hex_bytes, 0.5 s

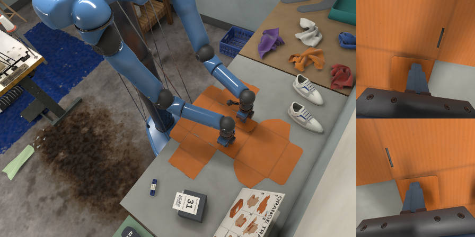R 77 1188 517, -1 100 0, 62 0 79, 0. L 189 1189 658, 0 100 1, 62 -1 79, 0. Base. Camera 2030, -13 85 50, 99 15 0

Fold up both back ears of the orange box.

7DA6FD6AB800800800FE97E18E2698800800800F25800800800
